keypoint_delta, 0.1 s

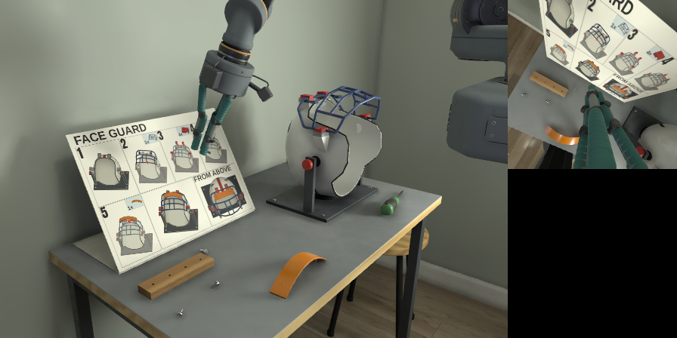R -113 242 892, -35 93 10, -52 -28 81, 11. Camera 472, 0 31 95, 100 0 0

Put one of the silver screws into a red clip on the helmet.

R533479536488496506512503507
